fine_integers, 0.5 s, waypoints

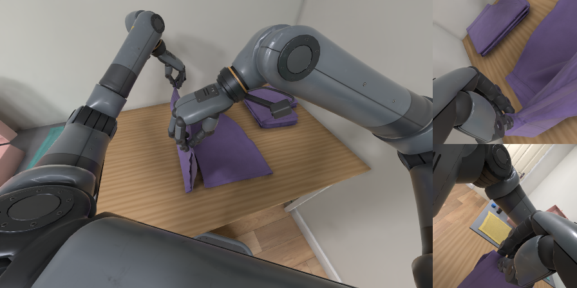R 302 122 266, -13 24 -96, -49 83 27, 0, tips 17 46 120, 24 57 125, 6 56 124, -13 51 121. L 666 341 176, -1 23 -97, -51 84 20, 0, tips 16 -43 121, 24 -58 125, 6 -57 124, -13 -50 121. Base. Head 14 52. Camera 123 18 519, 60 15 -79, 24 -97 0
30182,12209,26597,8063,-29412,-4085,0,1687,4583,11959,2441,5719,12454,560,5606,12390,-1294,5127,12124,66560,34129,17567,-8098,29604,3424,0,1637,-4289,12145,2443,-5765,12538,560,-5678,12438,-1281,-4984,12130,0,0,0,2437,9086

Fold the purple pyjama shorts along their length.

32368,9173,27462,8033,-29264,-4540,0,2196,7199,10440,2246,3516,11392,560,4573,11875,-1303,5121,12105,67690,32117,17489,-7790,28952,4141,0,2203,-7423,10370,2249,-3318,11408,560,-4569,11888,-1293,-5022,12132,0,0,1,2453,9086
